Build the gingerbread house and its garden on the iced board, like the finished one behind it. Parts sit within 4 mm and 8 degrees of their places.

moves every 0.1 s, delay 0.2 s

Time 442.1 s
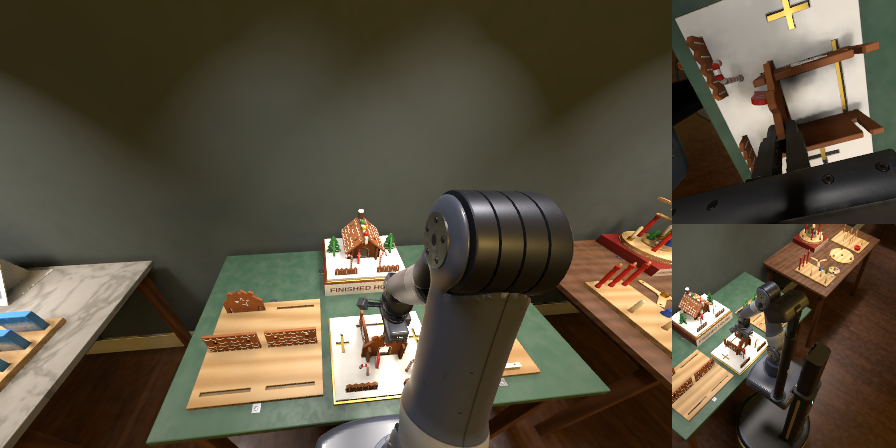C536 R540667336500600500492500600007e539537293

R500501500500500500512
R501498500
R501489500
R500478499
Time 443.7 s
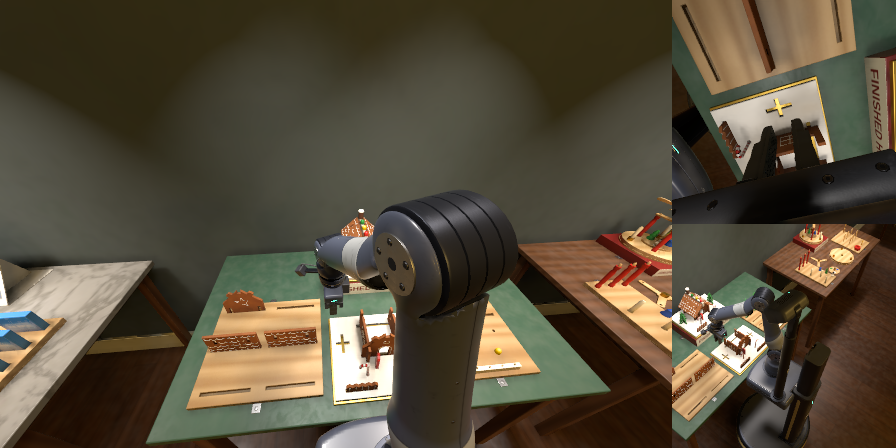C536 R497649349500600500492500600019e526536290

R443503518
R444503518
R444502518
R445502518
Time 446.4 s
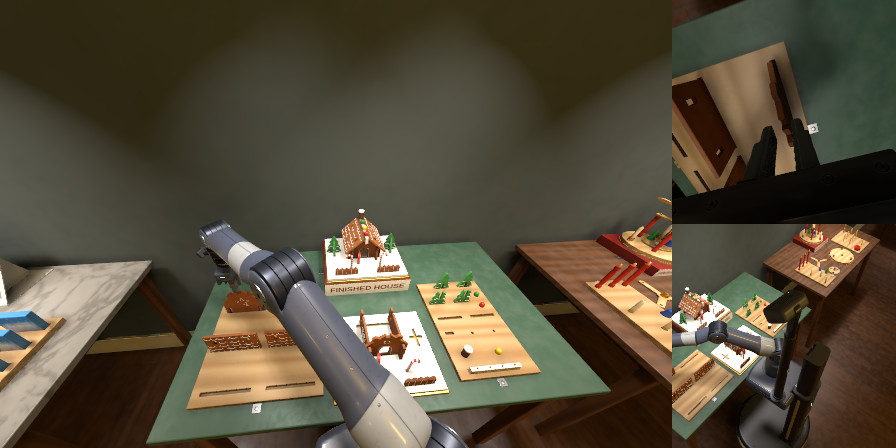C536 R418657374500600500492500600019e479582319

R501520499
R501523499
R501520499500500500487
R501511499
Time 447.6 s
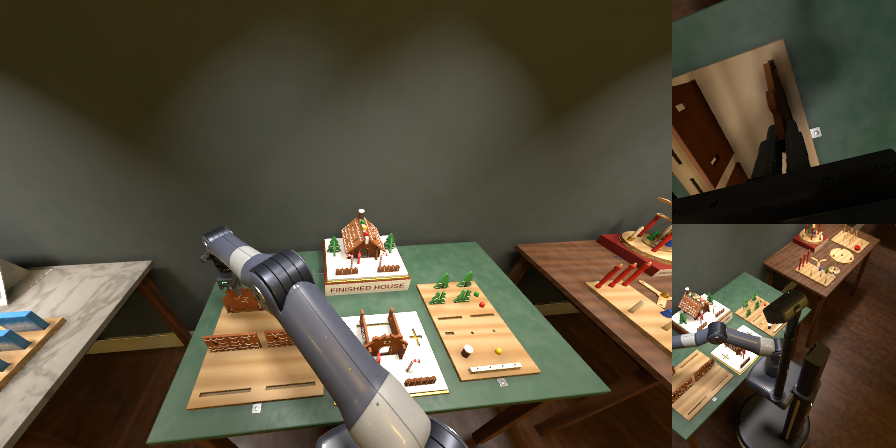C536 R419662374500600500495500600007e478583319

R539478495500529500500
R540482494500530501500
R540484494500530501500
R540486495500529500500
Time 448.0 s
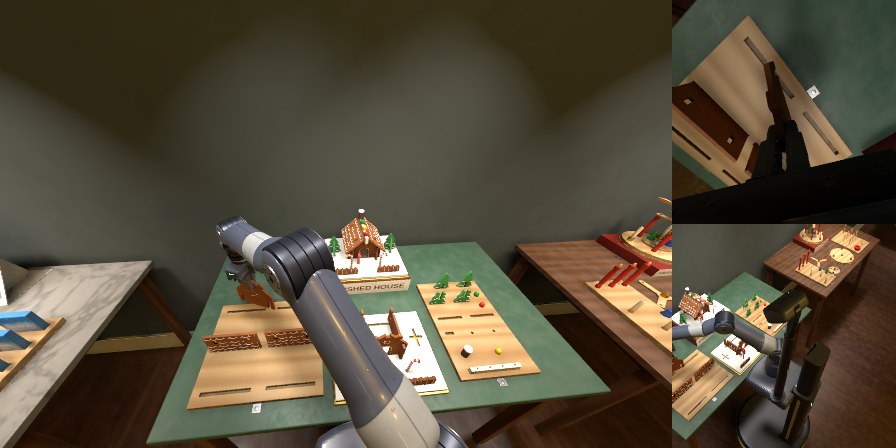C536 R434652372500600500535500594007e488568315

R540487495500529500500
R540487495500529500500
R540487494500530500500
R541489494500530500500
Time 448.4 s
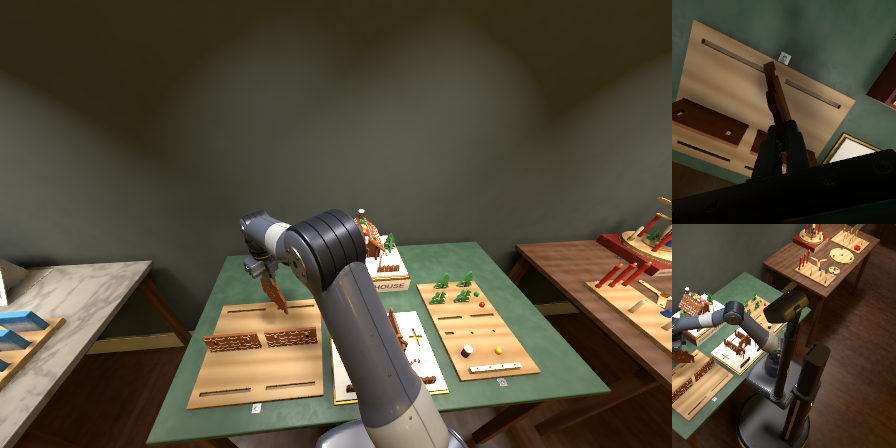C536 R451646370499600501572501569007e499556311

R540489495500529500500
R540489495500529500500
R541490494501529500500
R540491494501529499500
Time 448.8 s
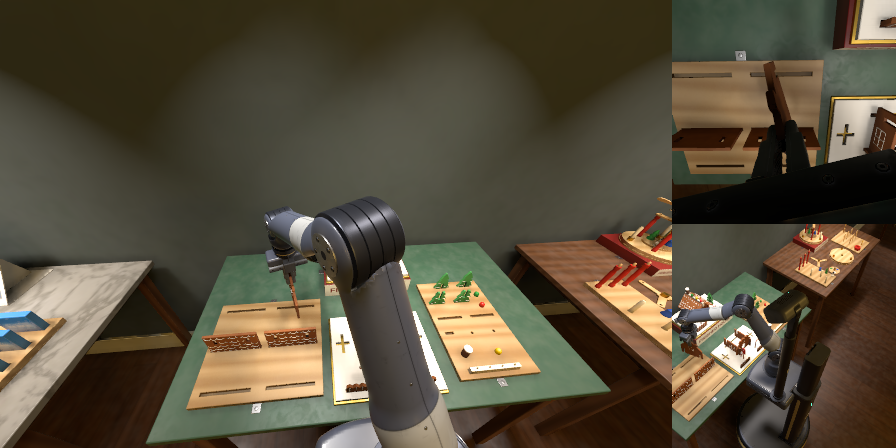C536 R469642368499600501595501530007e510547306

R540492495500530499500
R540493495500530500500
R540493495500529500500
R540493494500529500500
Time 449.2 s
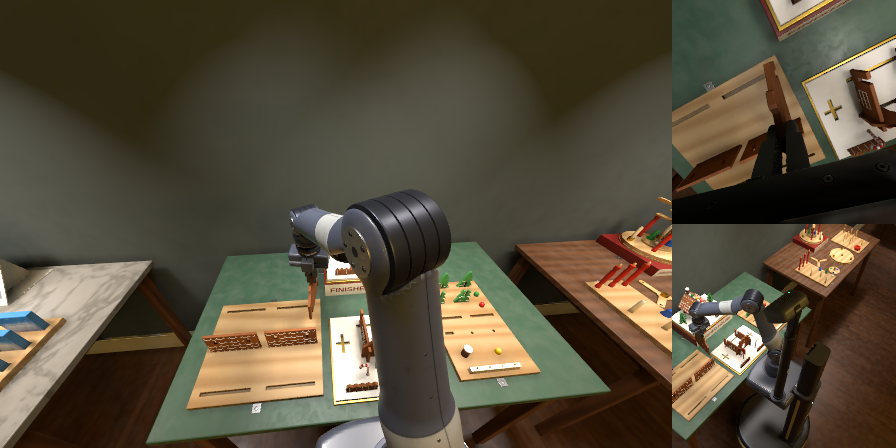C536 R486639366500600502599500485007e519542300

R540494495500529500500
R540495495500530499500
R539496495500529499500
R540497494501529499500
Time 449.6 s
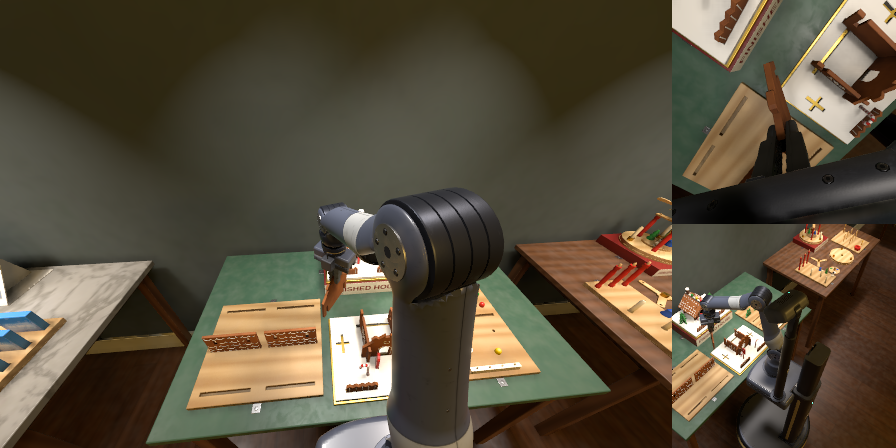C536 R504636364500600502582501443007e527538294

R540497494501530499500
R540498494500529500500
R539502494500529500500
R537508495500528499500
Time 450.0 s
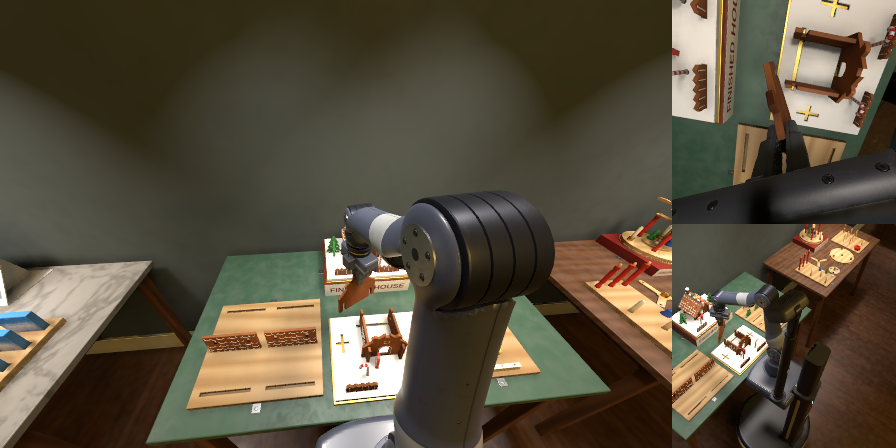C536 R521635362502600502548501412007e533536290

R533515496500524499500
R521520498500515500500
R509519498500507500500
R503511499
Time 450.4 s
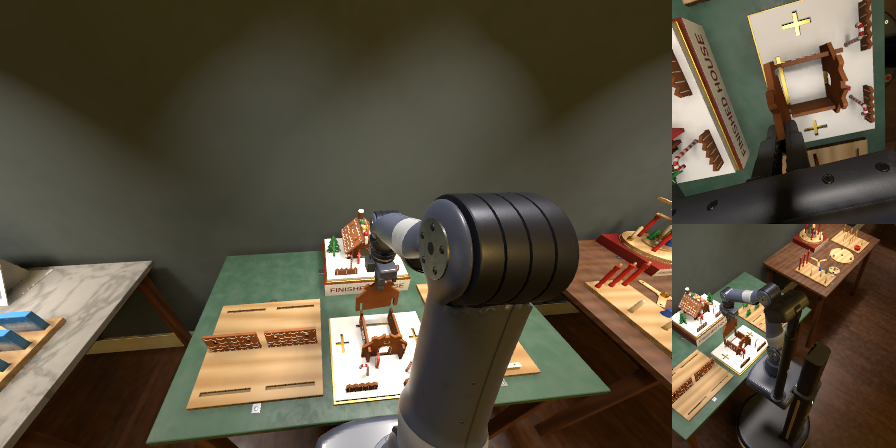C536 R536640360503600501511500401007e537536290

hold
hold
R500499499
hold
hold
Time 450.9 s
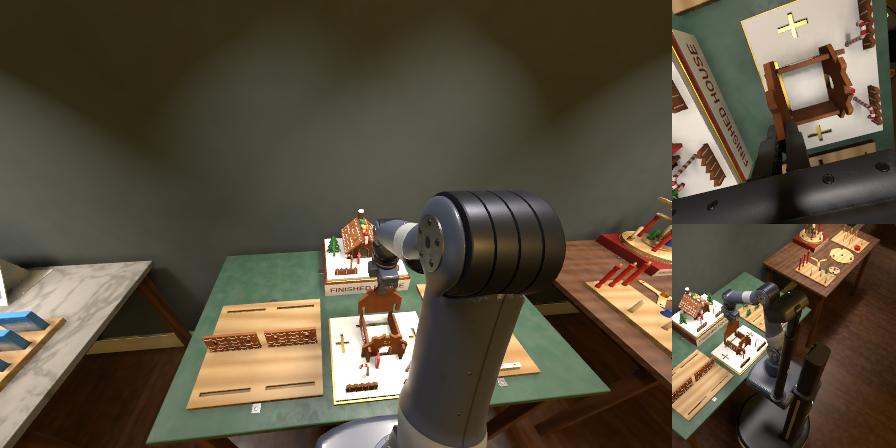C536 R537645360503600501508500400007e537537292

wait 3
R500500500
hold
R500500500
hold
hold
R500504499
R500509499
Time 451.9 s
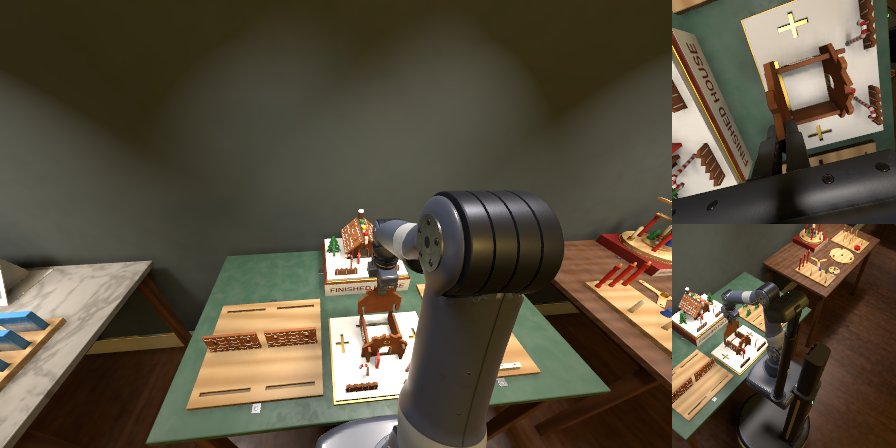C536 R537645360503600501508500400007e537537293

R500512499
R500514500
R500517500
R501520499
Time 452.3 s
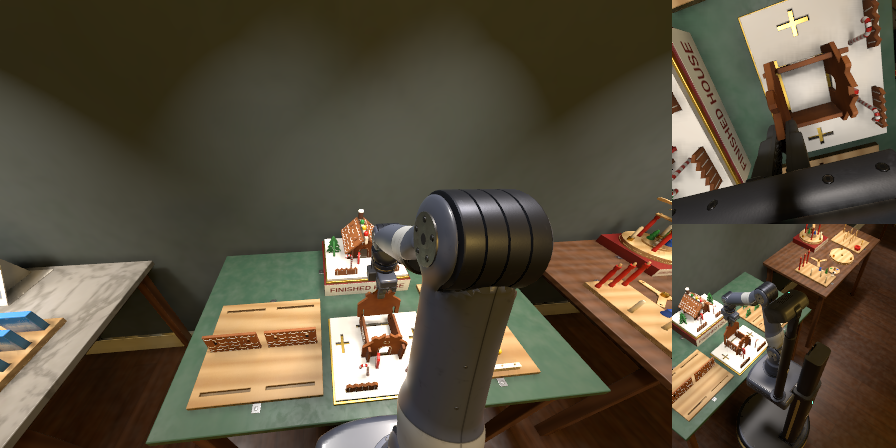C536 R537649360503600501508500400007e537537295

R501518499
R501515499
R501515499
R501516499
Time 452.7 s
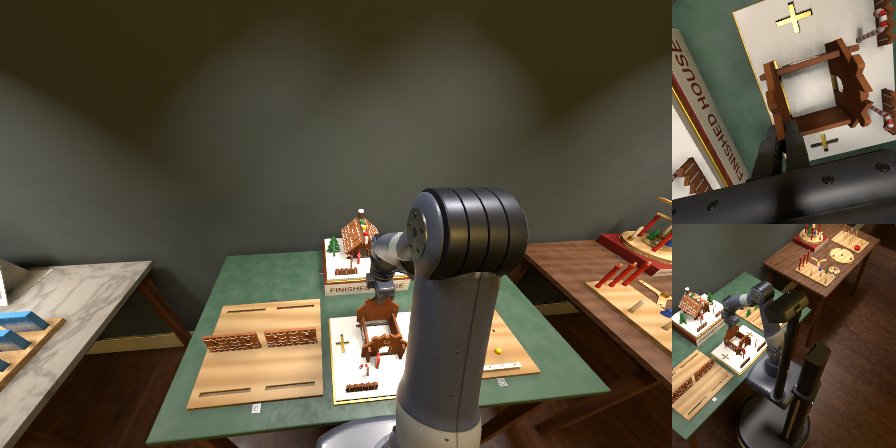C536 R537657360503600501508500400007e537540300

R501513500
R501509500
R499505499
R498502499
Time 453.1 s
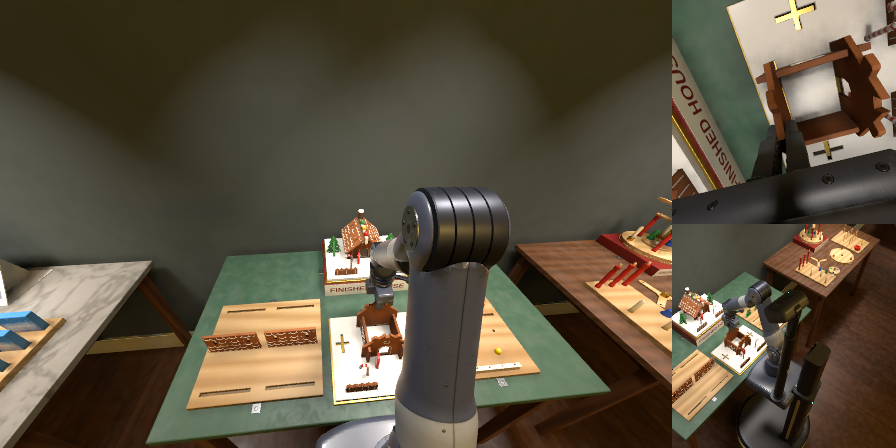C536 R537664360503600501508500400007e537542305

R500502500500500501500
R502504500500500503500
R503506500
R503506499500500502500
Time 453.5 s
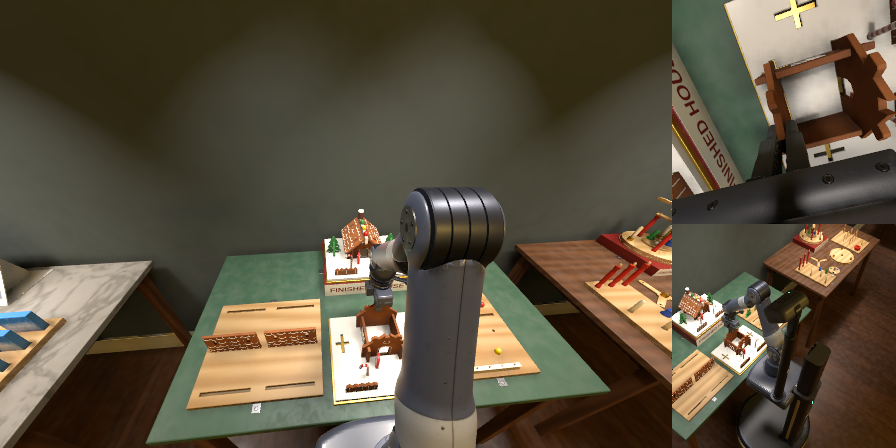C536 R537665360502600501508500400007e537543306

hold
hold
hold
R500500500500500500512
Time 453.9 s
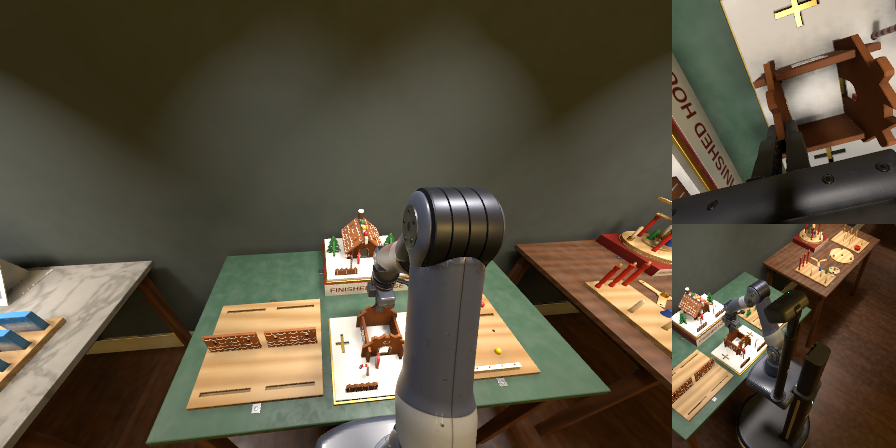C536 R538667360500600500508501400007e538543308

R501498500
R501488500
R501476499
R502467498
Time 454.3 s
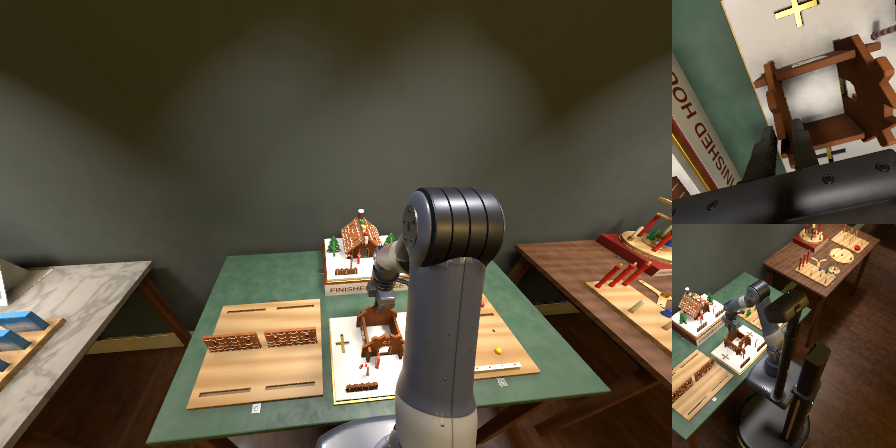C536 R538666360500600500508500400019e538543308

R508464496
R527477488
R547496481
R556509477
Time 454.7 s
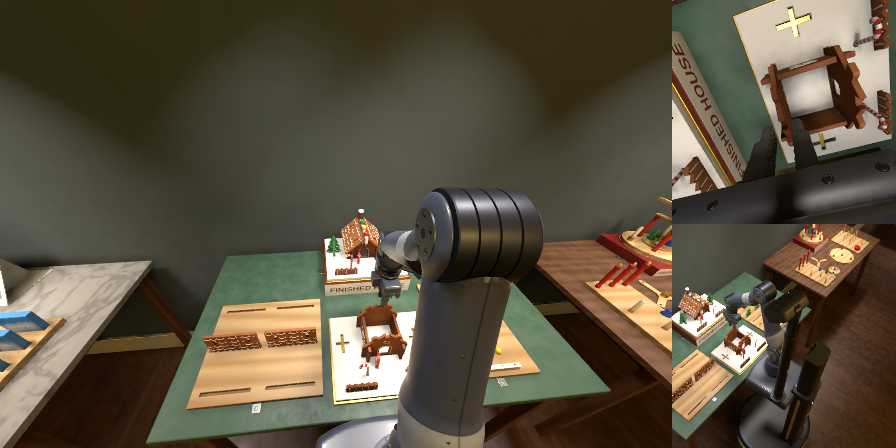C536 R541653359500600501508501400019e539539298

R556514477500500500504
R555517477
R555519477
R556520477
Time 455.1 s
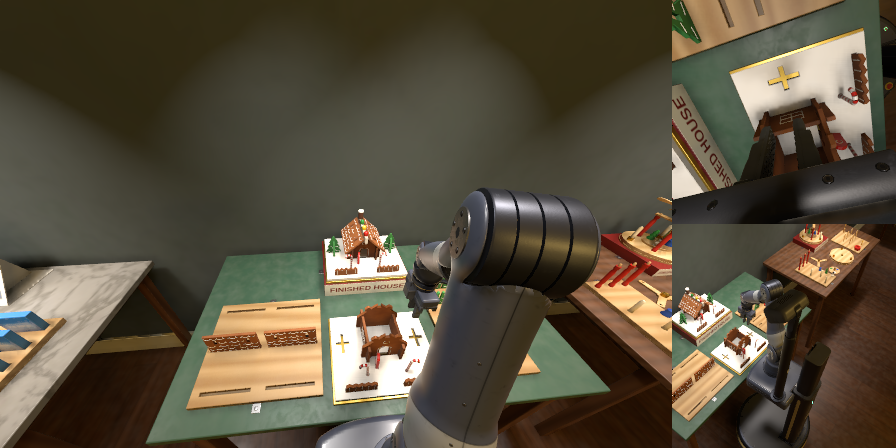C536 R564657350499600501508501400023e547538294

R556520477
R556520477
R556520477
R556521477
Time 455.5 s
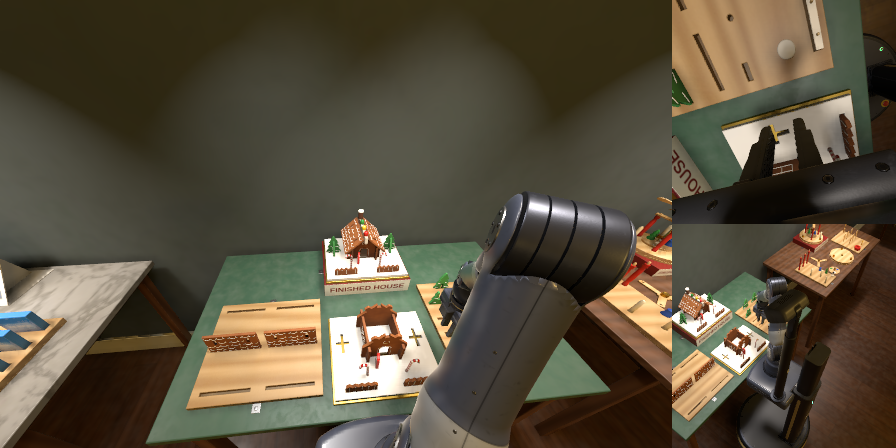C536 R589665340499600501508501400023e559541296

R555523477
R550524479
R543524482
R528522489
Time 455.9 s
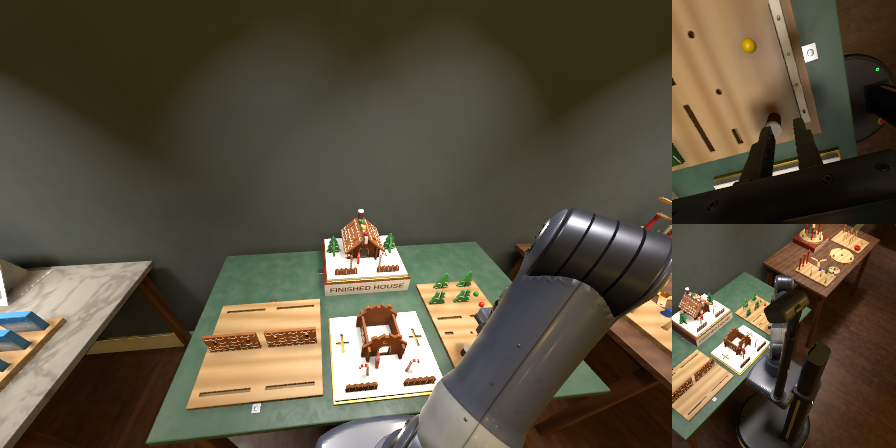C536 R613675330499600501508501400023e575547298

R515519494
R506511497
hold
hold
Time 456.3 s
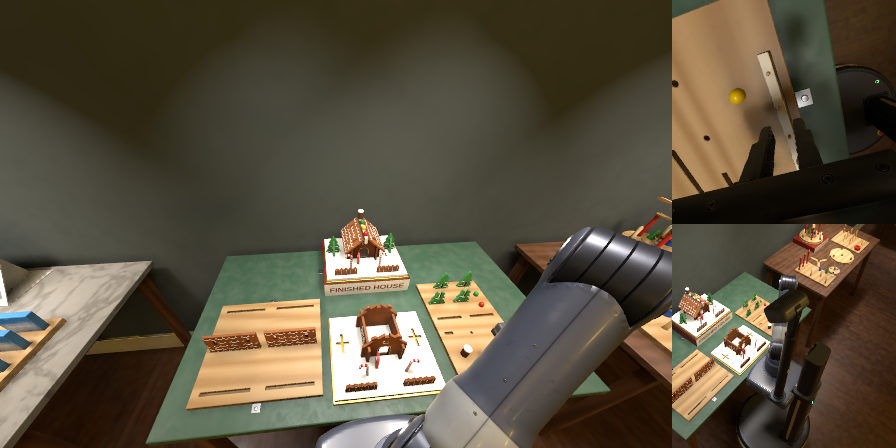C536 R623683326499600501508501400023e587555299

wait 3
R499500500
hold
R499500500
hold
R499499500
R499500500
R499507500
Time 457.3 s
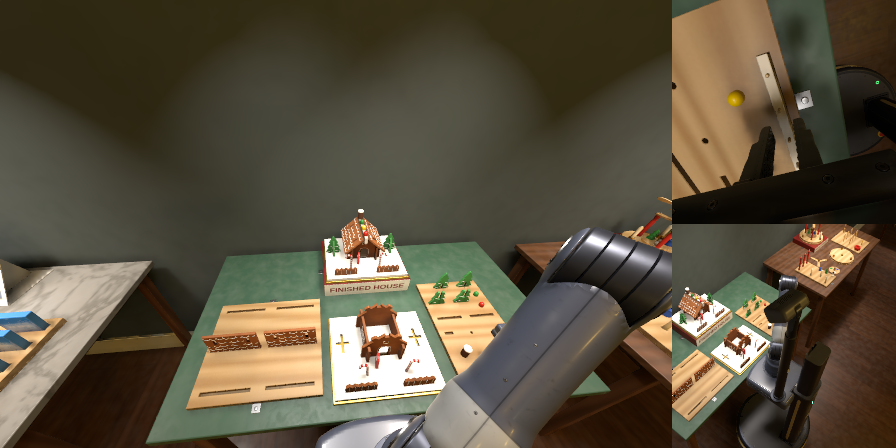C536 R624684326500600501508501400023e587555299

R499514499
R500515499
R500513499500500499485
R499507500
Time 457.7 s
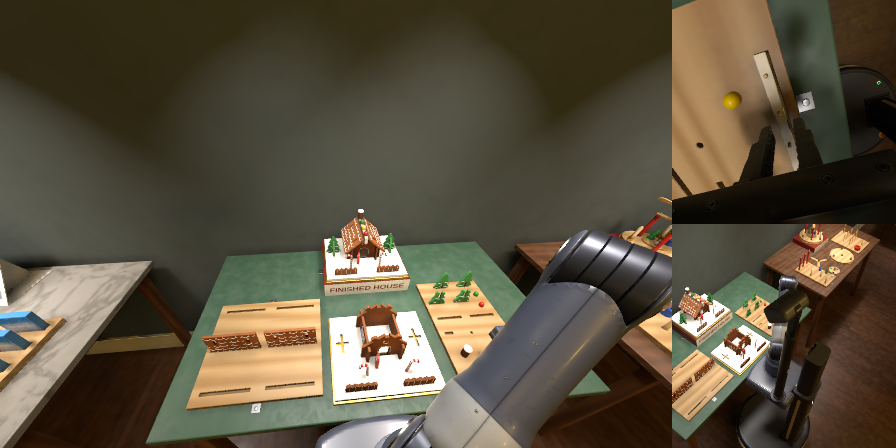C536 R623688326500600501508501400023e589557300

R499502500
hold
R499498500
R499490500500500500497
R498480500499499500497
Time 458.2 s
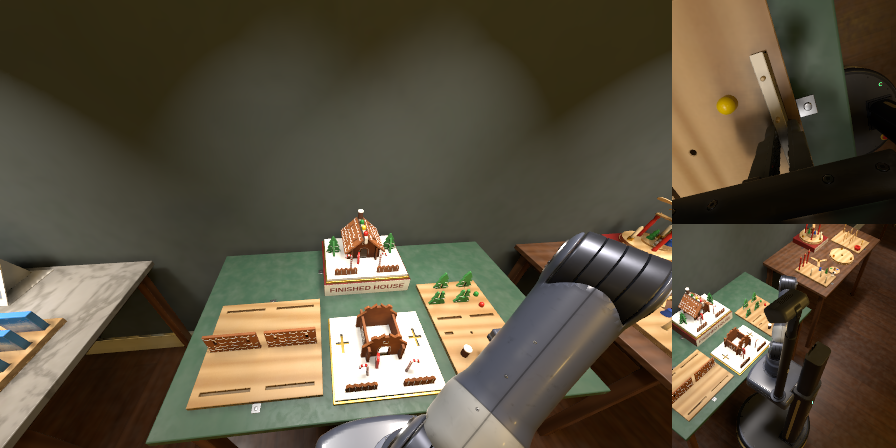C536 R623691326500600501508501400011e590559302

R492468501499496500497
R482460504499491500497
R468459508498483500497
R456464510497477499497
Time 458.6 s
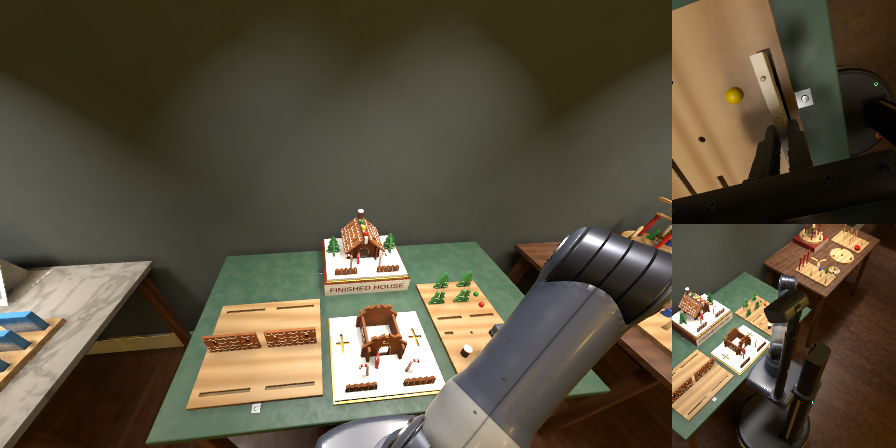C536 R622683326500600500511500401011e585554299

R450470512497474499497
R447476513496473499497
R447480514497472498497
R446482514497471498497
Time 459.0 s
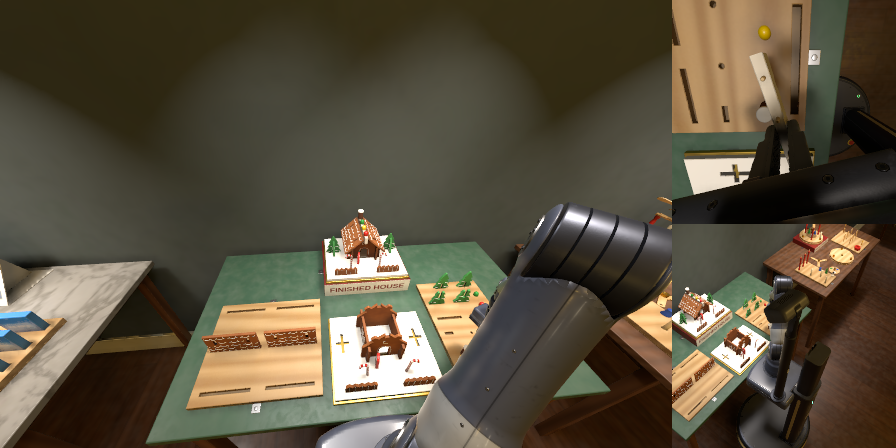C536 R604667331503600496541496409011e568543295

R447483514497472498497
R447484514497472498497
R447484514498472498497
R447484515498472498497
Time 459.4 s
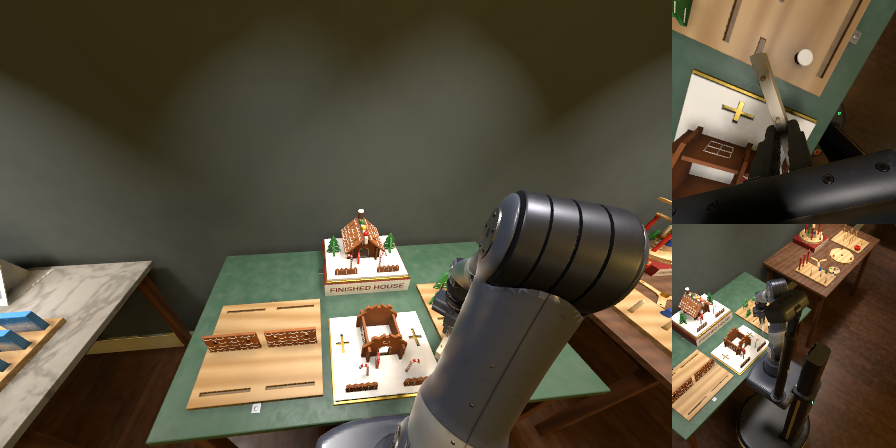C536 R581658336509599494575489435011e552537291

R447486515499471497497
R448489515499472497497
R450495514500474497497
R456502514500477498497
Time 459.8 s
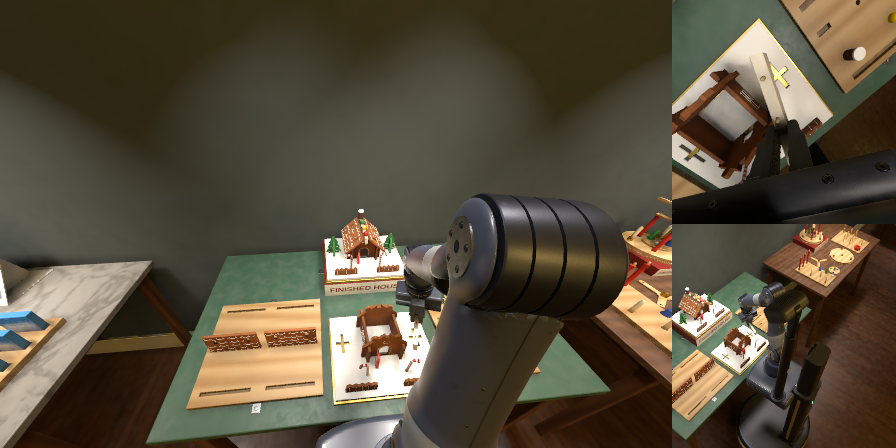C536 R558652342516599496595483473011e541535286

R471510509500485499497
R486515505500492500497
R496511502500497500497
R500504500500500501497
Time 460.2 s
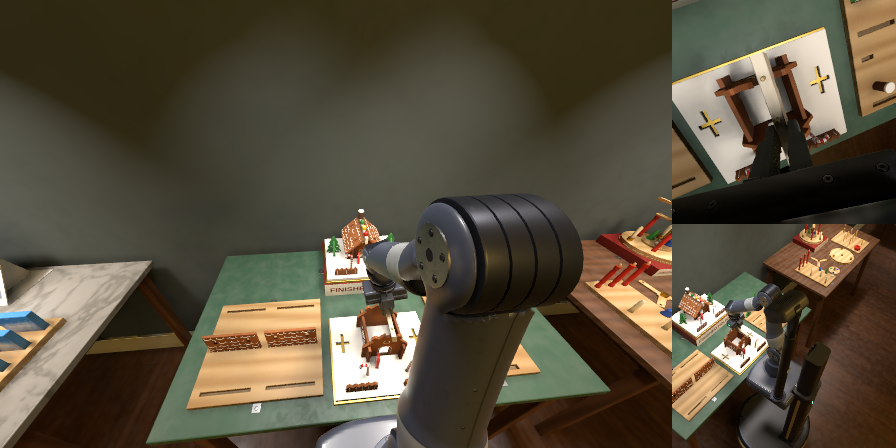C536 R540652347521598502598479505011e535535288

R500500499500500501497
R500500500500500500497
R501500500500500500497
R501499500500500500497
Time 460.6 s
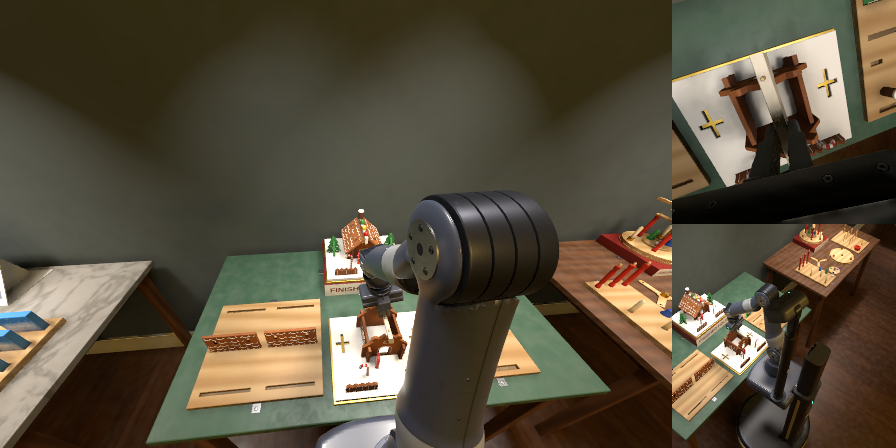C536 R539655348520598502598479508011e534536291

R500499499500500500497
R500500500500500500497
R501500500500500500497
R501499500500500500497
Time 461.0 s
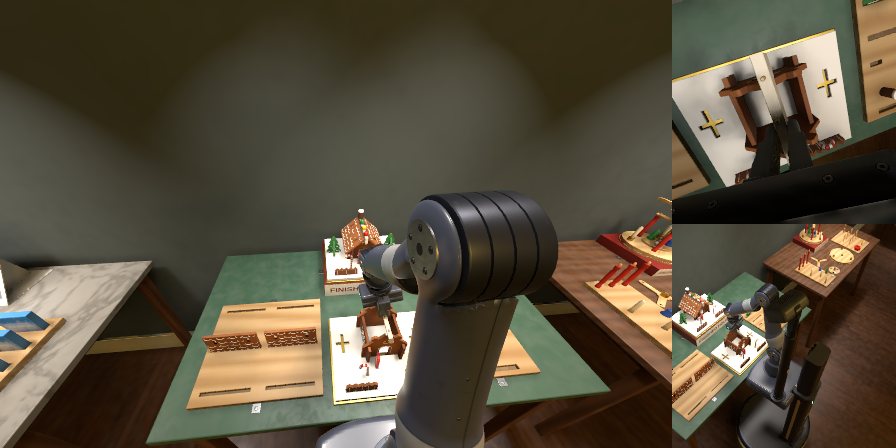C536 R539655348521598502597479508011e534536291

R500500499501500500497
R500504499501500500497
R501507499500500500497
R501506499500500500497
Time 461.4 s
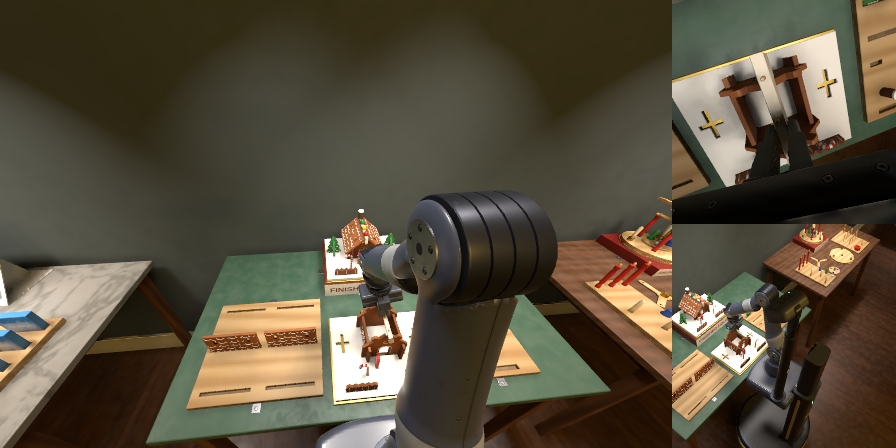C536 R539655348521598502597479508011e534536291

R500504500500500500497
R499502500500500500497
R499501499500500501504
R500501499499500504500
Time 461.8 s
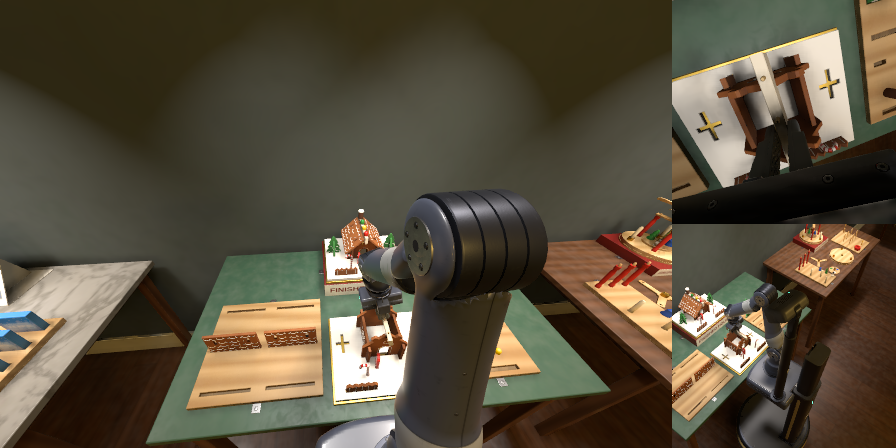C536 R539658348521598503597479508011e534537293

R501502499499500508500
R502503500499500513500
R502503500499500515500
R502504500500500510500
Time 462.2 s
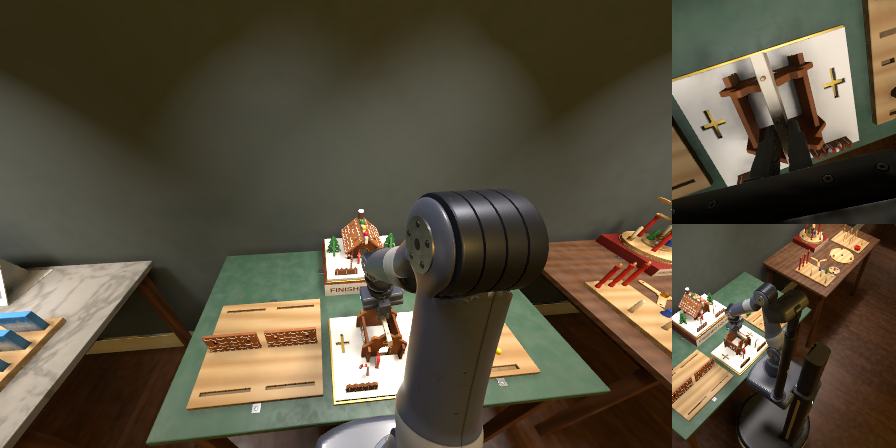C536 R538659348515599502599485508011e535537293

R501505500500500504500
hold
hold
hold
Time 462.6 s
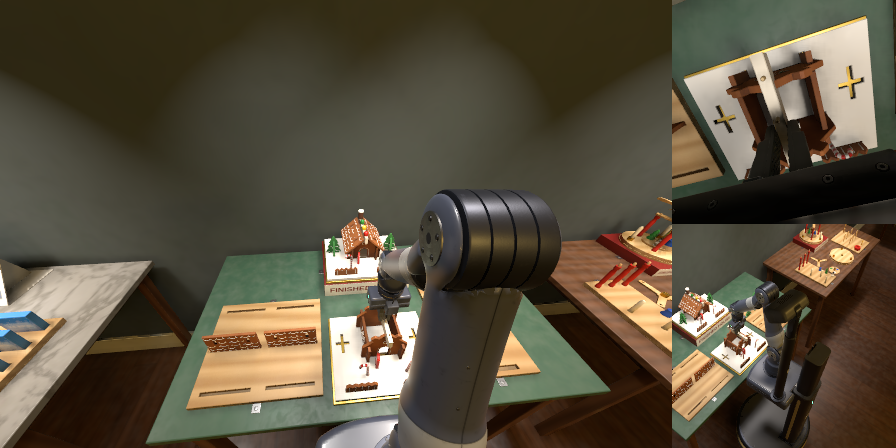C536 R539661348500600501600500508011e538537295

hold
hold
R501501499
hold
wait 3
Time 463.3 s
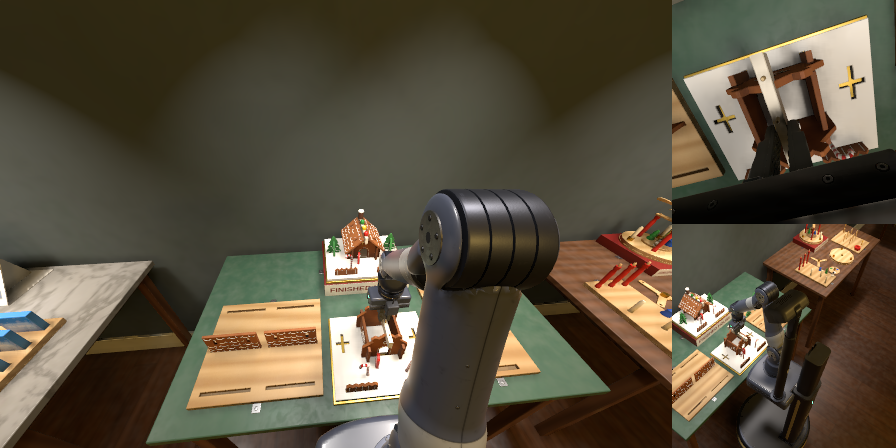C536 R539661348500600501600500508011e539537295

R500500500500500500513
R500498500
R500488499
R500478499500501500500
R495476498498507500500
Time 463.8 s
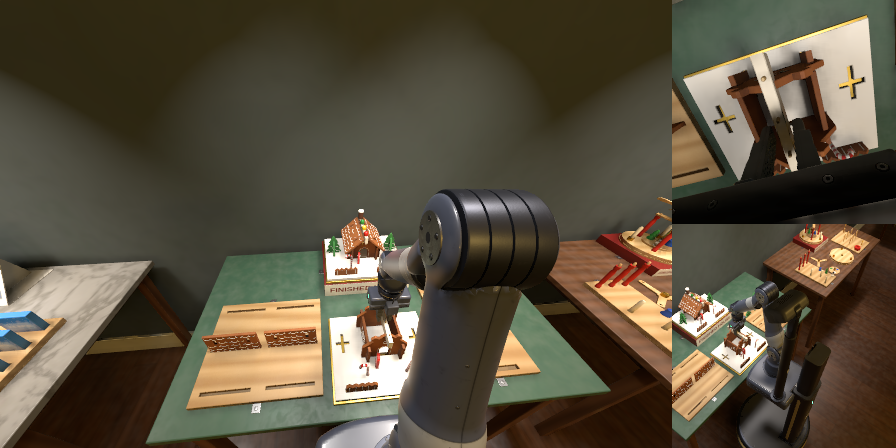C536 R539660348500600500600500508024e539537295

R488480498495513500500
R481490498492520501500
R477501497490525501500
R475507497490527502500
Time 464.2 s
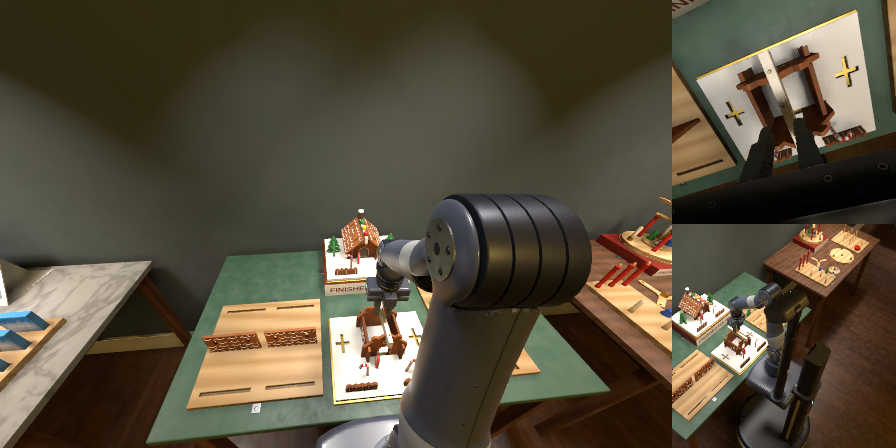C536 R536651347500600497600500498024e538535289

R473508497491527503500
R474508497491527505500
R473508498491528506500
R473508499492527506500
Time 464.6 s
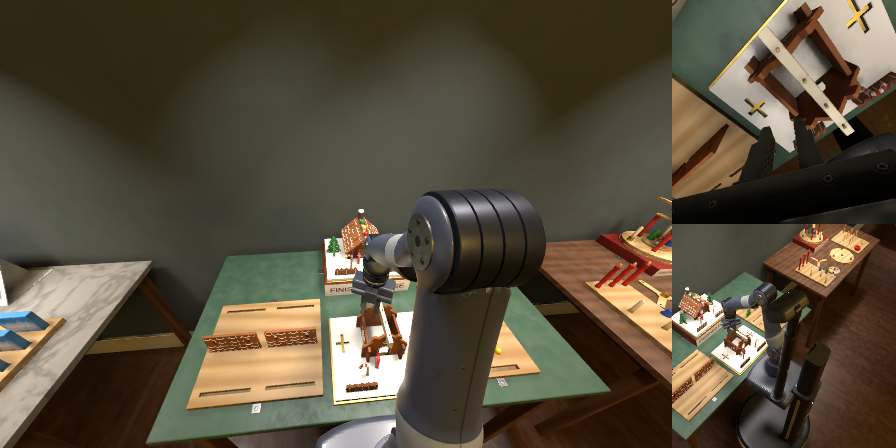C536 R525653346493598484591500460024e535538295

R473508499493527507500
R473509499494527508500
R473509499494527509500
R472510500495527509500
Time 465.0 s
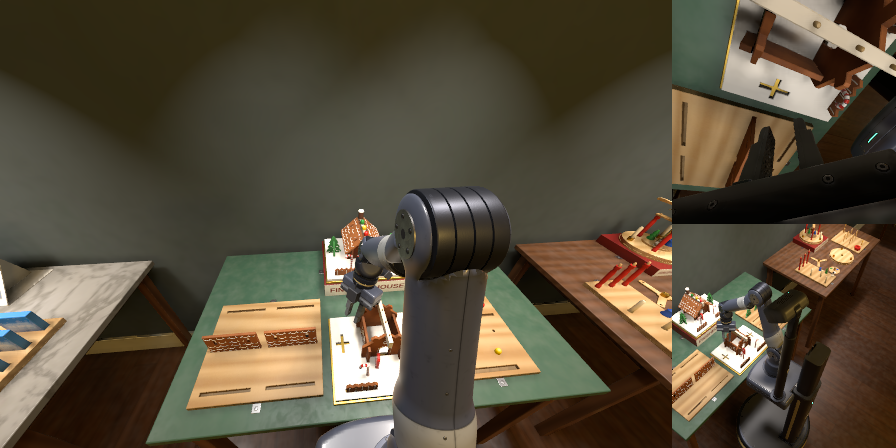C536 R513657346476594478567500425024e534540302

R472513501497527509500
R472518501498525510500
R474522501498521509500
R481522500499514505500
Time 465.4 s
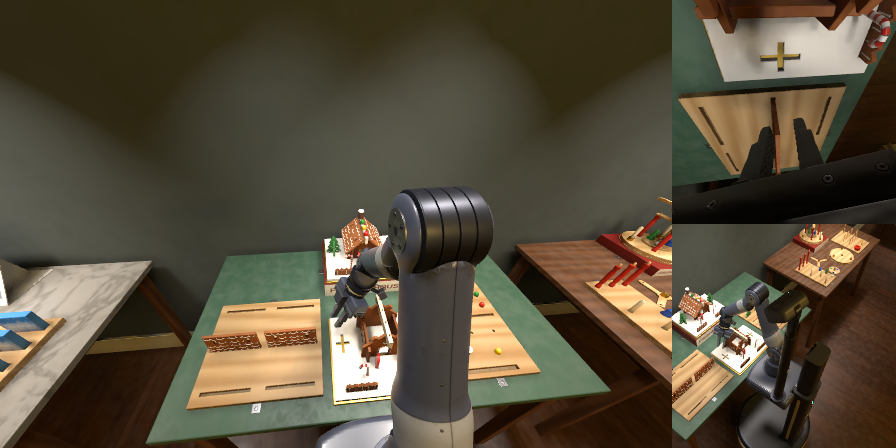C536 R500662346455588485531500405024e533542306

R489519499500507502500
R496511499
hold
hold
